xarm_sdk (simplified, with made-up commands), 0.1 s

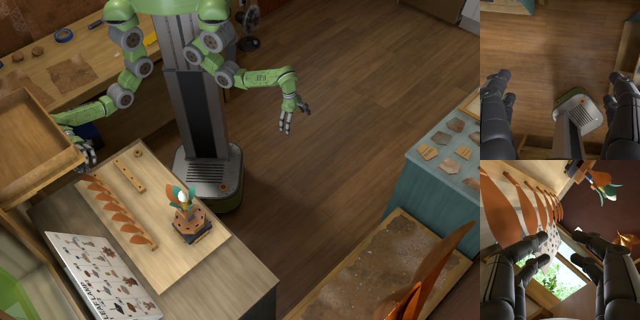R 578 -312 200, 71 66 -22, -32 60 73, 30, tips 18 -23 146, 18 23 146, -18 23 147, -18 -23 147. L 237 534 119, 9 18 -98, 77 -64 -5, 126, tips 18 74 147, 18 -74 147, -18 -74 147, -18 74 147. Base. Camera 1525 479 1540, -59 -10 -80, -8 99 -6
right.set_servo_cartesian([578.5, -311.5, 199.5, 107.0, 39.9, 144.0])
right.set_gripper_position(201)
right.move_thumb(18.4, -23.0, 146.4)
right.move_index(18.4, 22.9, 146.2)
right.move_middle(-18.4, 22.7, 146.6)
right.move_ring(-18.4, -22.8, 146.7)
left.set_servo_cartesian([236.5, 534.1, 118.6, -176.9, -11.3, 49.6])
left.set_gripper_position(850)
left.move_thumb(18.4, 74.0, 146.6)
left.move_index(18.4, -74.1, 146.5)
left.move_middle(-18.4, -74.1, 146.5)
left.move_ring(-18.4, 74.1, 146.5)
base.move(0.0, 0.0, 0.0)

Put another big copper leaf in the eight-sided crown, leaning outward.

right.set_servo_cartesian([567.9, -352.0, 183.0, 110.2, 40.7, 153.0])
right.set_gripper_position(204)
right.move_thumb(18.4, -22.8, 146.4)
right.move_index(18.4, 23.4, 146.1)
right.move_middle(-18.4, 22.7, 146.5)
right.move_ring(-18.4, -22.9, 146.4)
left.set_servo_cartesian([236.5, 533.9, 118.8, -176.8, -11.3, 49.5])
base.move(0.1, 0.0, 0.0)
